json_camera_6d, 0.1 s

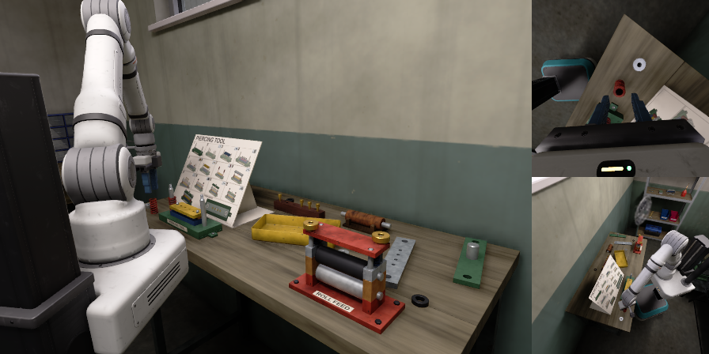R -404 38 1163, 5 97 24, 15 -25 96, 39. Base. Camera 402, -5 -97 -25
{"arm": {"position": [-0.404, 0.038, 1.163], "rotation": [-0.987, 0.015, 0.160, 0.151, -0.249, 0.957], "gripper": 0.039}, "base": [0.000, 0.000, 0.000]}

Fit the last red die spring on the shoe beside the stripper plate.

{"arm": {"position": [-0.404, 0.060, 1.167], "rotation": [-0.987, 0.014, 0.161, 0.153, -0.248, 0.957], "gripper": 0.039}, "base": [0.000, 0.000, 0.000]}
